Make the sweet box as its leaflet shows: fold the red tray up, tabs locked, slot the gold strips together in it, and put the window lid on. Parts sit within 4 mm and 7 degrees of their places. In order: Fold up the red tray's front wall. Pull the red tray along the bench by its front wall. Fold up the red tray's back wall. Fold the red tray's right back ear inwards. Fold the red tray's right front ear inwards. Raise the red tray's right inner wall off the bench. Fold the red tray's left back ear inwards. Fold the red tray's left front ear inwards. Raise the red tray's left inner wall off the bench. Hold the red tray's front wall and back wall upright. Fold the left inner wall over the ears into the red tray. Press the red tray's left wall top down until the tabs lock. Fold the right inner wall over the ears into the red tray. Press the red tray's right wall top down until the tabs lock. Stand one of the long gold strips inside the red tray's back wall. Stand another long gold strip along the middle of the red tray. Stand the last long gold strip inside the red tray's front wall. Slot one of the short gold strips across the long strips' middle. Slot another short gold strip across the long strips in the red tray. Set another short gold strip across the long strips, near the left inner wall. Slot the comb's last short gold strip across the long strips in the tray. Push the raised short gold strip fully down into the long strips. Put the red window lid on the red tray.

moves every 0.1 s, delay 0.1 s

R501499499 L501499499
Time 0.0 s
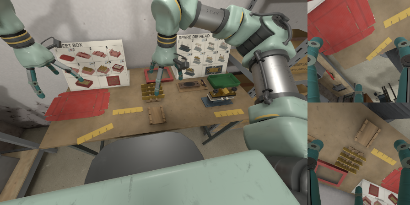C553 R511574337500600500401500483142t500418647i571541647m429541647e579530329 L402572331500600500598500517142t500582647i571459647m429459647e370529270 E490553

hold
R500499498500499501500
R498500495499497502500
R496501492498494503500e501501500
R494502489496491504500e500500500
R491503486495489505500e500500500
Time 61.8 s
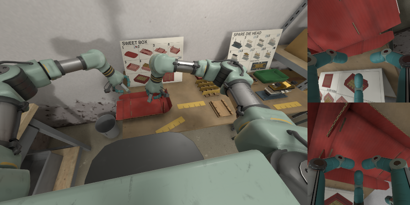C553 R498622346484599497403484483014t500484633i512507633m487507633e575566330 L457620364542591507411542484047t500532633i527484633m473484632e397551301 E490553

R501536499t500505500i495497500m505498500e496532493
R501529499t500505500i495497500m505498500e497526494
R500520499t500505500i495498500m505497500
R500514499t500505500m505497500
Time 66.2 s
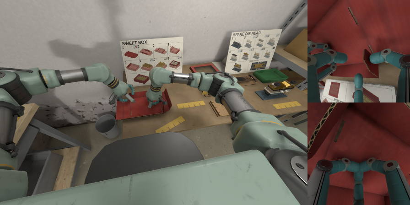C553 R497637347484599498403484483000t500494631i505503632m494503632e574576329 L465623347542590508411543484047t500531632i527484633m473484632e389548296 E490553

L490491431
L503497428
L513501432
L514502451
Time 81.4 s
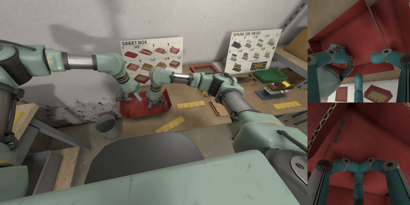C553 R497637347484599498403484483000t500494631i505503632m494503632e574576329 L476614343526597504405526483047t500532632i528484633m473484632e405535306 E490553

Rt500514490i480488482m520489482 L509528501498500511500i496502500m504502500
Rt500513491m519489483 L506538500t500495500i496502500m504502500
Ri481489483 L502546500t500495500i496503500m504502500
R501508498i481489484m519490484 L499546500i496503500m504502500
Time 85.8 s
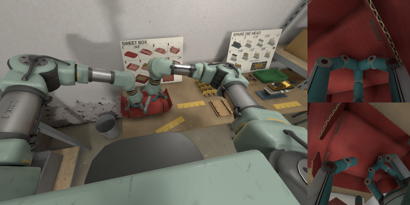C553 R497624347486599497403486483128t500489646i589551633m410552633e573566332 L478637344514599503403515482000t500507629i507496630m494496630e415546311 E490553

Ri504502497m495503496 Lt500493496i489507491m512507490
Ri504502497m495502496 Lt500490495i486509489m514509488
Rt500501499i504502497m496502497
Ri504502497m497502497 Li486508489m514509488
Rt500502498i504502497
Ri503502497m499501499
Ri503502497
Ri503502497
hold
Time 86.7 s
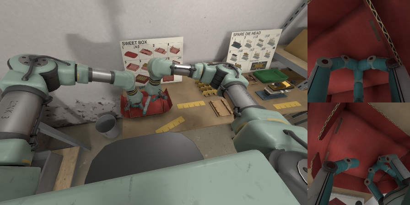C553 R497624347486599497403486483138t500492643i596555628m402556627e573567332 L478637344514599503403515482000t500506629i506496630m494496630e415546311 E490553

Ri503502497 Lt500492496i488507491m513508490
Lt500496499i493504496m507505495
Lt500500501i498501499m502502499
Lt500496498i493504495m507505494
Ri501501499 Lt500492495i487507490m513509489
Lt500490495i486509489m514509488
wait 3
Rt500501500
hold
hold
R502496495506500500500
R503495490512500501500
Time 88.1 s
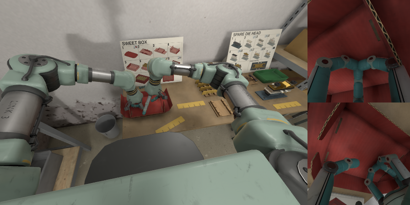C553 R497624347486599498403486483139t500493643i598556627m402556627e574566331 L478637344515599503403515482000t500506629i506496630m494496630e415546311 E490553

R504499487514499502500
R503507488512499502500 Lt500494497i490506493m510507492
R502515493 Lt500498500i495503497m505504497
R501518498504500501500 Lt500502502i500500501m500501501
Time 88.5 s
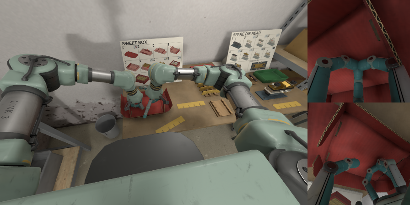C553 R498625344484598512403487480139t500493643i598556627m402556627e577568330 L478637344514599503403515482000t500506629i506496630m494496630e415546311 E490553

R499514506 Lt500497499i494503496m506505496
R498507514500500500500 Lt500493496i488507491m511508490
R496501518498500500500 Lt500490494i486509488m515509487
R496500517496500499500
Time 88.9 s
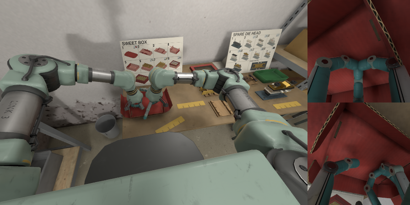C553 R497629347484598512403486480139t500493643i598557626m402556627e576571330 L478637344514599503403515482000t500506629i506496630m494496630e415546311 E490553

R498503512493500499500 Lm514509488
R499507506491500498500i498499502
R500509501490500498500i497499503
R500509499491500498500i496499503
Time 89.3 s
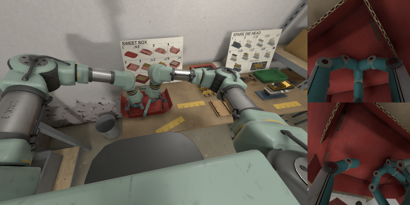C553 R497631349485599504403486481139t500493643i599557626m402556627e573571331 L478637344514599503403515482000t500506629i506496630m494496630e415546311 E490553

R501507497493501499500
R501504495i496499503
R502503494
R502502494i500501500
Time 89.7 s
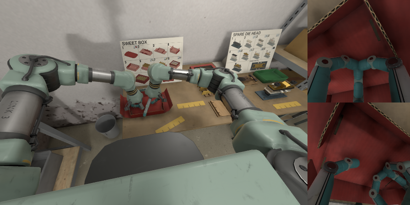C553 R497632348486599497403486482137t500493643i595556629m402557626e573572331 L478637344514599503403515482000t500506629i506496630m494496630e415547311 E490553

R501501495501500499500i503501498
Ri504501497m502499502
Ri504500496m503498503
Ri501499499
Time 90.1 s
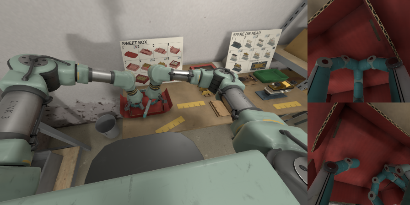C553 R497633347486599498403486482140t500493643i599557625m402557626e573572330 L478637344514599503403515482000t500506629i506496630m494496630e415546311 E490553

Ri499500501m503498504
Ri499501501m503498503
Rt500500499i498501501m503498502
Ri496499504m501500501
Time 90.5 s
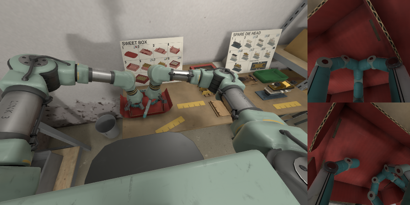C553 R497633347486599498403486482140t500493643i599557625m402556627e573572330 L478637344514599503403515482000t500506629i506496630m494496630e415546311 E490553

Ri489494511m511494511
Ri489493511m512494510
Rm512494510
Ri492496507m508496506
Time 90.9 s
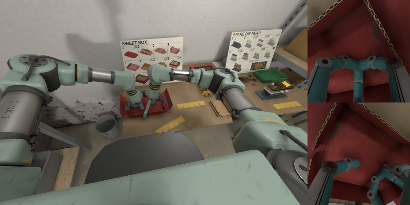C553 R497632347486599498403486482130t500493642i593554632m408553633e573571331 L478637344514599503403515482000t500506629i506496630m494496630e415547311 E490553

hold
Ri495498504m505498504
Rt500499501
hold
Lt500494497i490506493m510507492
Lt500497500i495503497m505504497
Lt500498500i496503498
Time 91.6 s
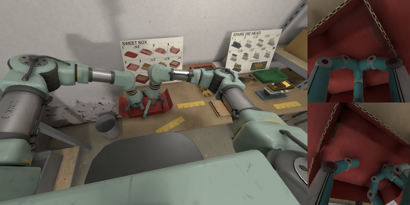C553 R497632347486599498403486482131t500492643i592554633m409554632e573571331 L478637344514599503403515482000t500506629i506496630m494496630e415547311 E490553

Lt500493497i490506493m511507492
Lt500490495i486509489m514509488
hold
L501503497t500493496i489507491m511508490
L501493497t500505501i501500498m499500498
L501480497t500520503i516491502m484492502
L501464498t500522505i521488503m478488503
L498452499t500521504
L494447498t500510502m490494501
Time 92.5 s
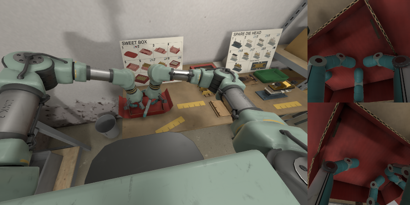C553 R497632346486599497403485482131t500492643i593554632m409554632e573571330 L478630343515599503403515482033t500525633i521488632m479488632e413540309 E490553

L487452496501499495500t500504500
L479463495502500487500
L465476493503500483500t500500499
L449485490502500484500t500500499
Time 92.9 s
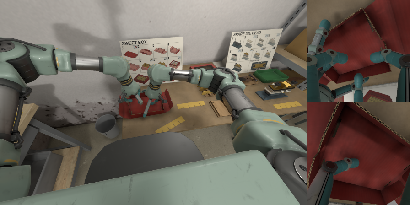C553 R497632346486599497403486482131t500492643i592554632m409554632e573571330 L474616342522597504404523482047t500532634i527484633m473484633e401535303 E490553

L437493487502500488500
L431502486502500489500e439519450
L437514486502500490500e448525452
L448525489502500491500
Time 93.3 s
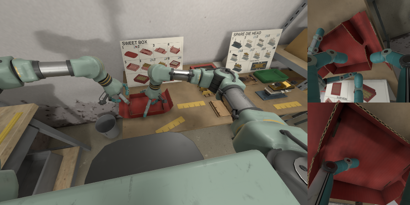C553 R497632346486599498403486482131t500492643i593554632m409553633e574571330 L455614339537593507409537483047t500532633i527484633m473484633e381541287 E490553

L467529492501500493500
L486526497
L500517499500500497500
hold
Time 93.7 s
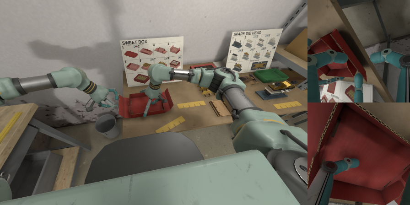C553 R497632347486599497403486482131t500492643i592554632m409553633e574571330 L444622337544589508412545484047t500532633i527484633m473484633e375549281 E490553

L504503500
hold
hold
L501499499
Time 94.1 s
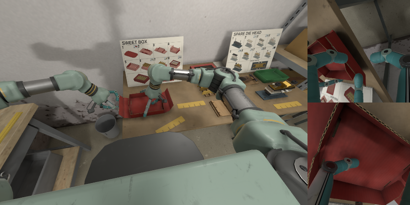C553 R497632347486599497403486482131t500492643i592554632m409553633e574571330 L445624337545589508413546483047t500532633i527484633m473484632e375550281 E490553

hold
Lm499500500
L502499499
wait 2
L502499499
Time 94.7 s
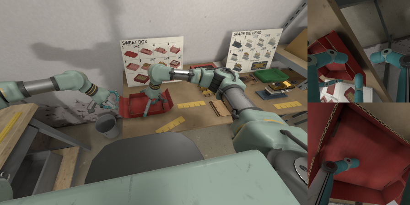C553 R497632347486599497403486482131t500492643i592554632m409553633e574571330 L445624337545589508413546483047t500532633i527484633m473484632e375550281 E490553

hold
Li501499500
hold
L503499499m500499501
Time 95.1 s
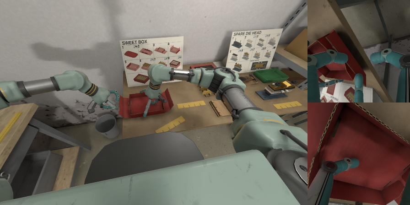C553 R497632347486599497403486482131t500492643i592554632m409553633e574571330 L445624337545589508413546483047t500532633i527484632m472484632e375550281 E490553

L509500500501500499500
L517500502501500498500
L525496503501500497500
L530490504501500496500
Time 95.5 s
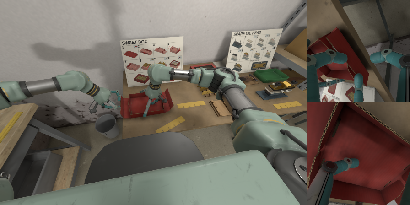C553 R497632347486599498403486482130t500492643i592554632m409553633e574571330 L449624338547588509413547484048t500532633i527484632m473484633e377550283 E490553

L533487505501500495500
L535489506501500494500i500501501
L536495506501500494500i500501500
L536500505501500494500
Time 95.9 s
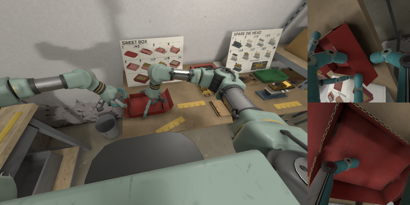C553 R497632347486599497403486482130t500492643i592554632m409553633e573571330 L460620340552585509417553484048t500532633i528484633m473484633e380551287 E490553

L530505505501500494500m499500500
L523509503501500495500
L516513502500500502500
L511514501498500511500e523492521
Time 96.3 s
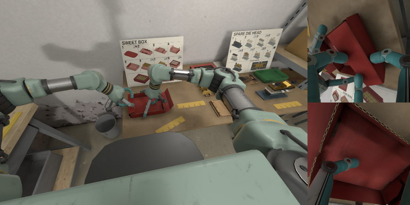C553 R497632347486599497403486482130t500492643i592554632m410553633e573571330 L468623341556582510419557485047t500532633i527485632m473484632e384555291 E490553

L508514500497500520500e534477530
L506513500496500525500
L504512500495500528500m500501501
L502510500495500529500i501500501
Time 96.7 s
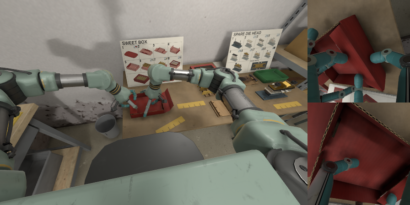C553 R497632346486599497403486482130t500492643i592554633m410553634e573571330 L470628341535593506408536483048t500532633i527484632m472484633e396547300 E490553

L499509499495500528500
L497508499496500525500
L495508498497500519500m499501500
L493508498498500514500
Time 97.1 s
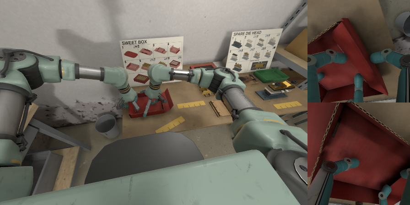C553 R497632346486599497403486482129t500492643i592554633m410553634e573571330 L469631341507600501402507482048t500532633i528484633m473484633e411539308 E490553

L492509498i500501500
L492507498499500504500
R501501499 Lm500501499
L497501498i499501499m500501499
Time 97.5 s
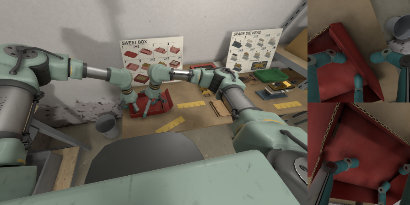C553 R497632346486599497403486482129t500492643i592554633m410553634e573571330 L466634341500600500402500482048t500532633i528484633m472484633e414540310 E490553

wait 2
Lm501502500
hold
Lt500496500i496503500m505503500
L500499499
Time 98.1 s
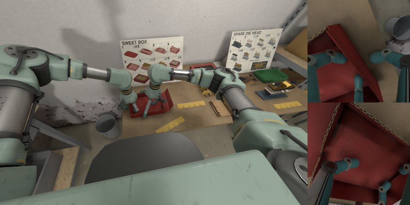C553 R497632346486599497403486482129t500492643i591554633m410553634e573571330 L466634341500600500402500482048t500532633i527484632m472484633e414540309 E490553

Li496503500
Lt500496500i496503500m504503500
Lt500494500i496503500m504503500
Li495503500m505503500
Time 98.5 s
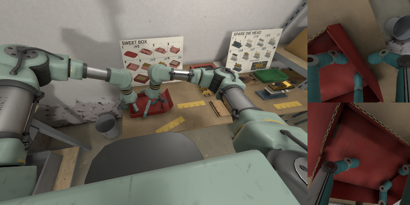C553 R497632346486599497403486482129t500492643i591554633m410553634e573571330 L466634341500600500402500482039t500526633i524486633m476485633e414540310 E490553

Li495503499m505504499
Lt500497500i495504499m505504499
Li495504499m505504499
Lt500497499i495504499m505504499
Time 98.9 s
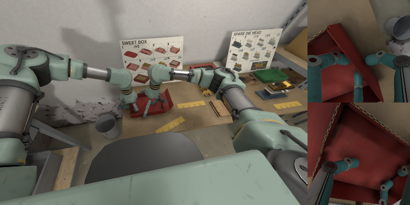C553 R497632346486599497403486482130t500492643i591554633m410553634e573571330 L466634341500600500402500482030t500521633i520487633m480487633e414540310 E490553

Lt500497500i495504499m505504499
Lt500497500i495504499m505504499
Lt500497500i495504499m505504499
Lt500502500i495504499m505504499
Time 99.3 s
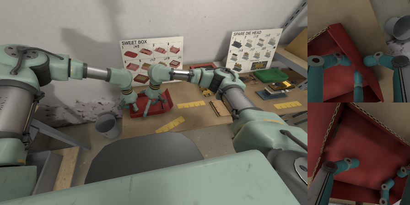C553 R497632346486599497403486482129t500492643i591554633m410553634e573571330 L466634341500600500402500482024t500518633i517489634m483489634e414540310 E490553

Li495504499m505504499
Li495504499m506505499
Li494505499
L498500499m506505498
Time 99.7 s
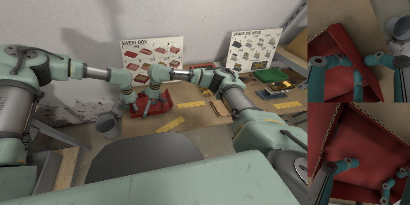C553 R497632346486599497403486482130t500492643i591554633m410554634e573571330 L467634341500600500402500482020t500520633i514490634m486490635e414540310 E490553

Li494505498m506505498
Li494505498m506505498
Li494505498m506505498
Li494505498m506505498
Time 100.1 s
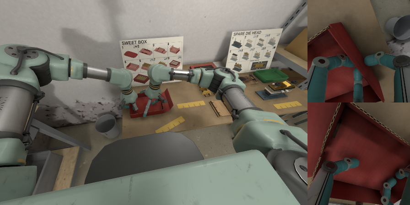C553 R497632346486599497403486482130t500492643i591554633m410554634e573571330 L467634341500600500402500482015t500521633i511492635m489492635e414540310 E490553

Li494505498m506505498
Lt500498500i498503498m502503498
Lt500493497i492506493m508506493
Lt500489493i486510486m514510486
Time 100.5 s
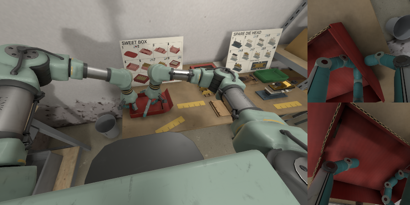C553 R497632346486599497403486482130t500492643i591554633m410554634e573571330 L467634341500600500402500482012t500520633i509493635m492493635e414540310 E490553

Lt500486491i482512482m518512482
Li484511484m516511484
L500497499499500500500i483511484m517511484
L501497500497500499500t500489495i484510485m516510485
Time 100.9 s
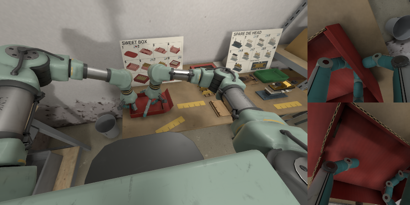C553 R497632346486599497403486482130t500492643i591554633m410553634e573571330 L466635341500600500402500482003t500515630i506496632m494496632e414540309 E490553

L501497500495500499500t500490495
L501497501493500498500
L500496501492500498500
L500496502490500498500
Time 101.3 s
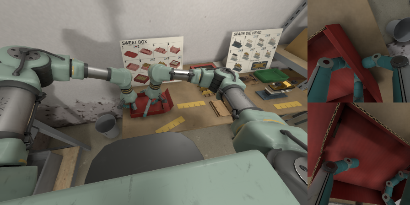C553 R497632346486599497403486482129t500492643i592554633m410553634e573571330 L466635341501600494402500482003t500515630i506496632m495496632e414542310 E490553

L499496502489500498500
L499496502488500498500
L499496502488500497500
L498495502488500497500
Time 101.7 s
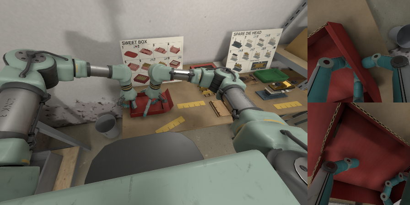C553 R497632347486599498403485483130t500492643i591554633m409553633e573571330 L466634341503598482402500482003t500515630i505496633m495496632e417544311 E490553

L498495502488500497500
L498495501489500498500
L498495501491500498500
Lt500489494i482510483m517511484e505510501
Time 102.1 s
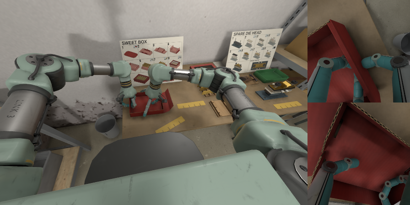C553 R497632347485599498403485483130t500492643i591555633m408553633e574571330 L466633342505596471402500482002t500514630i505496633m495496632e419547312 E490553

L498496499
hold
Lt500489493i482511481m518511483
hold
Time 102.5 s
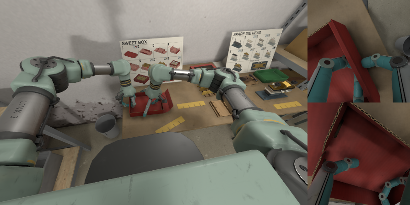C553 R497632347485599498403485483131t500492643i591555632m408553632e574571330 L465633342507594467402501482002t500514631i505496634m495496633e419549312 E490553

hold
Ri506503493m494503494
Ri509505490m493504493
Ri508504492
Rt500500499i503502497m497502497 Li482511482
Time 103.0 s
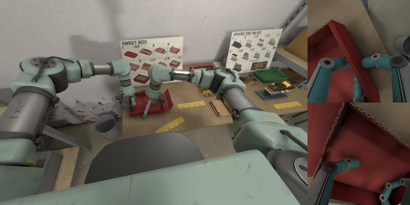C553 R497632346486599498403486482138t500494642i597557627m402556627e573571330 L465633342507594467402501482002t500514631i505496634m495496633e419549312 E490553

Rt500500498i499500501m500501500
Rt500501498i497498504m501499501
Rt500501497m502499502
Rt500502497i498499502
